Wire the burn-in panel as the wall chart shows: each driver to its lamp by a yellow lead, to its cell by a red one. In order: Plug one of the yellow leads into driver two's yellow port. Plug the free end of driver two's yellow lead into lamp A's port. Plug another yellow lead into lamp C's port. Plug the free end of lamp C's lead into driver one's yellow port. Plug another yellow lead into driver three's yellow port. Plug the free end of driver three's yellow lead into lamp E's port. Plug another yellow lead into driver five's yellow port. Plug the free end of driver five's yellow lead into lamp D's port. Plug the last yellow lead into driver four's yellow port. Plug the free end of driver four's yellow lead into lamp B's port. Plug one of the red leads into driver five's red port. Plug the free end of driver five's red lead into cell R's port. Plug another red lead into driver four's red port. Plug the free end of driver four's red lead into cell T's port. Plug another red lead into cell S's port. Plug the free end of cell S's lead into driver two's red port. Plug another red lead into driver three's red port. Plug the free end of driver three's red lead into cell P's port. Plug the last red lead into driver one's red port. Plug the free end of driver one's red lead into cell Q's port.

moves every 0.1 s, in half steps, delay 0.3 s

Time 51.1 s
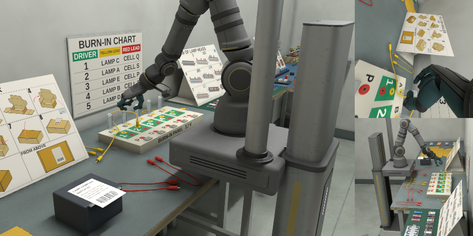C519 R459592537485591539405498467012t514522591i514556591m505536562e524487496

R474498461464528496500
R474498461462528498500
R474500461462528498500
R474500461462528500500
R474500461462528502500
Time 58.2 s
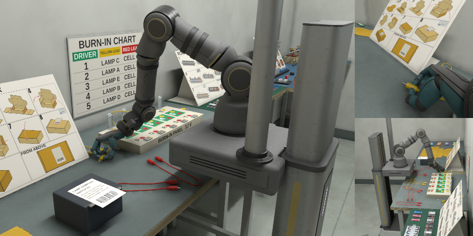C519 R440624503486585449402496521001t515528590i516547591m505536558e489515499

R500462500
R500466500
R502476500m500501498
R500484502
R500492502
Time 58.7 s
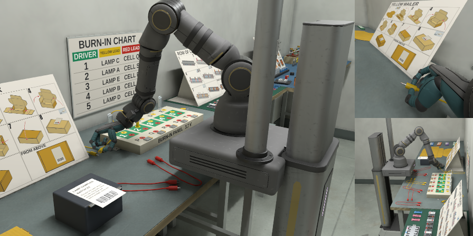C519 R440617503486585449402496521001t515528590i518547592m505536554e493509498

hold
hold
hold
R500486502504496498500
R500472504510494498500t502507497i499493496
R500444508520488497500
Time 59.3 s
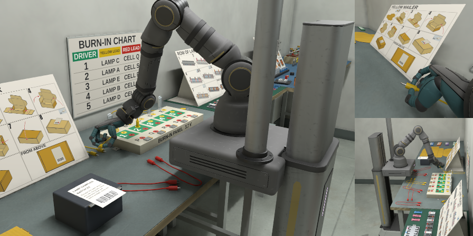C519 R440614503486585449402496521002t515528590i518547592m505537553e495507497

R499422516528484495500t502506497i500494497
R497404526534478494500
R498398536538476496500t501507496i501493496
R498404546540476498500t501509496i501492495
R499418552540476498500t501510495i501491494
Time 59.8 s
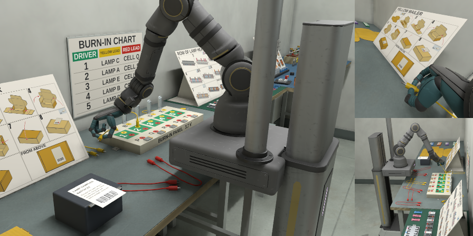C519 R440605505491591459401496513002t516528590i516547592m505537553e501500495

R499444554540478500500t501511495i502490494
R499468556540476500500t501512494i500489493
R501486556540476502500i501489493
R501496556540476504500
R501500554538478506500
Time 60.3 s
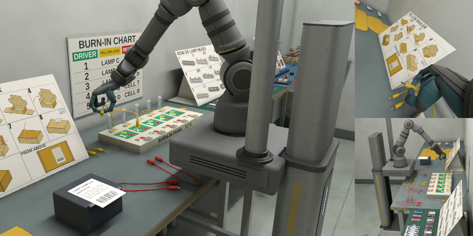C519 R440587515497599486400496494002t515528590i515547591m505537553e514491493

R501502554538478508500
R501502554539478510500
R503502556539476512500
R503500556539476512500
R503500556539476514500e492506506
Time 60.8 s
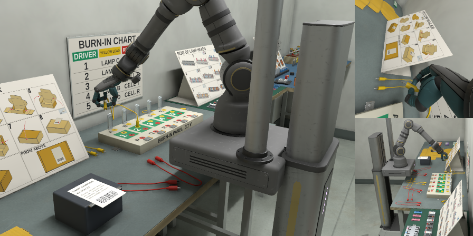C519 R440587528493599515403497476002t515528590i516547592m505537553e515490494

R503502556537476516500
R503504556537476518500
R503506556535476518500
R503512554535478520500
R502528548533476522500
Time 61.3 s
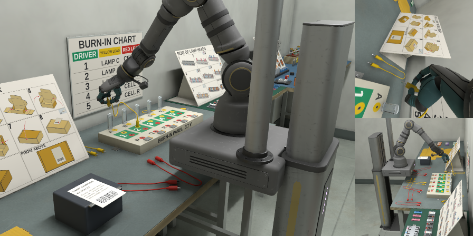C519 R440587541478590539409496458002t515528590i516547592m505537553e514491496

R504546542533476522500
R503566530533476524500
R505576520531480525500
R504574510525484521500
R504562506517488513500i502488493
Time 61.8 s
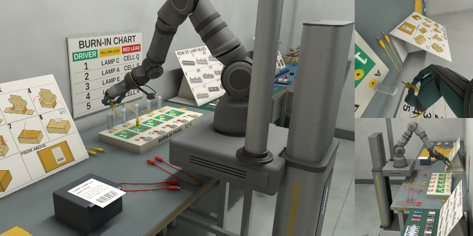C519 R439592551457573553419495442002t515528590i516547591m505537553e507496500

R502544502508492508500
R502528500
hold
R500504500
hold
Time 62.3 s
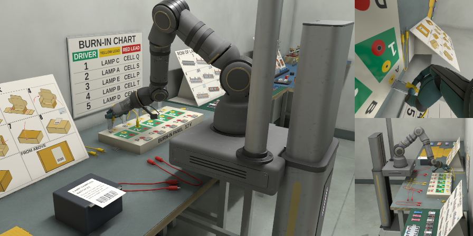C519 R440605553444559558426495433001t515528590i516547591m505537553e495509506

hold
R502504502502500496500
R502508502506500494500
R504514502506500492500
R502516502506500494500
R502518502
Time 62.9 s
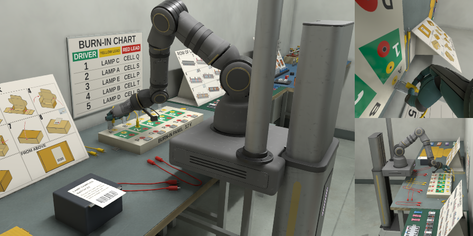C519 R440606553444559558426496433002t515528590i515547592m505537553e494510506

R500518500
R500516500
R500512500
R502510500
R504510498
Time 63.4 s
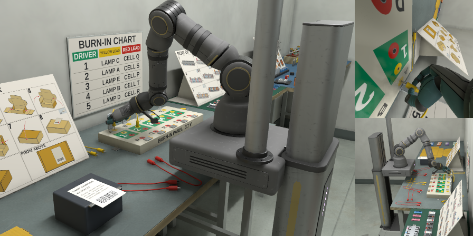C519 R440610553446559560426501433002t515528590i515547592m505537553e493512506

R506510498
R506512496
R506510498
hold
hold
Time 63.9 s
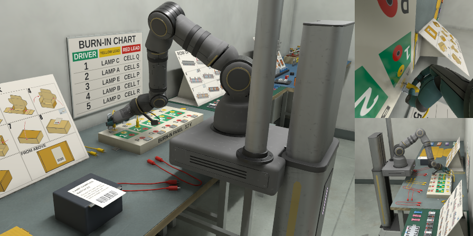C519 R440611553446559560426501433001t514528590i515547592m505537553e492513506

hold
R504508502t503514493i503486490
R504510502t504518490i504483487
R504512502
R504514502t504518489i504482486
R504516502
R504516502
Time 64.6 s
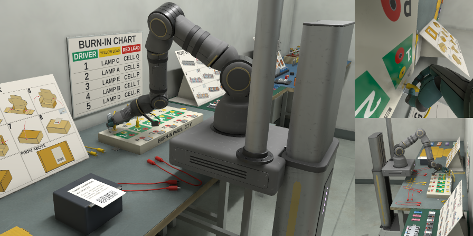C519 R441612553446559560426500433001t514528590i515547592m505537553e492514506

Rt504518490
hold
R504512502
hold
hold
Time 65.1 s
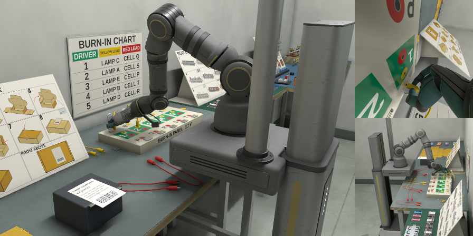C519 R441613553445559560426500433001t513529590i515547592m505537553e491515506

R504514504
R506518504
R506520504
R506520504
R504516504
R504518504
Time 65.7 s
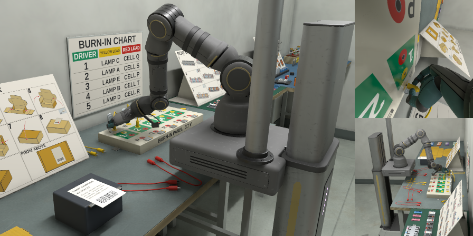C519 R441613553445559560426500433001t513529590i515547592m505537553e491515507

hold
R504518504
hold
hold
R504510502
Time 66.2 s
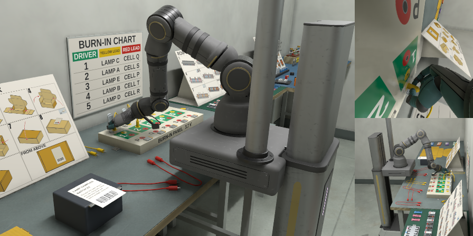C519 R441614553445558560426500433001t512529589i515547592m505537553e491516507

R502504502
R502500500
R502498500
R502498500
hold
Rt504518489
hold
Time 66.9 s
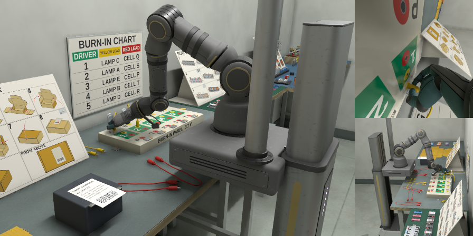C519 R441614553446559560426500433001t513529590i516547592m505537553e491515507

hold
R502498500
hold
hold
R500496500
R500494500
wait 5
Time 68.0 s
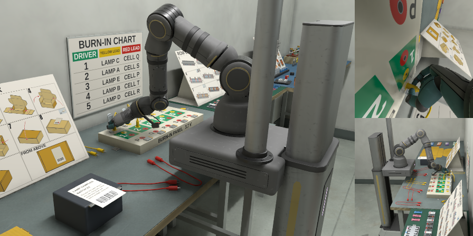C519 R441614552446559560426501433001t514529590i516547592m505537553e491515506

hold
R500498500
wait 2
Rt502519488i504482487
hold
Rt501511494i502489493
Rt500501499i500499499
Rt500499500i500501500
Rt501498500i500502500
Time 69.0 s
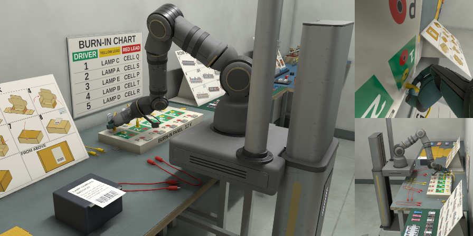C519 R441614552446559560426501433001t514529590i515547592m505537553e491515506

Rt500498500i500502500
Rt500498500i500503500
Rt499493500i499508499m500499503
Ri499507499m500500505
Rt500497500m500500505
R502500502t500501500m500500505
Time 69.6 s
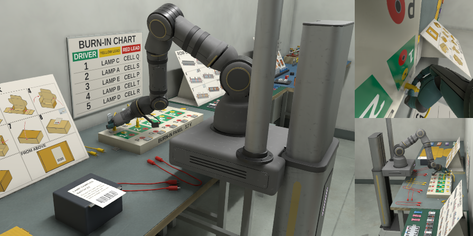C519 R441613552446559560426501433006t514525590i515550592m505537553e491514506

R504498500m500500505
R510494494
R517486483m500500503
R527476471
R534460464
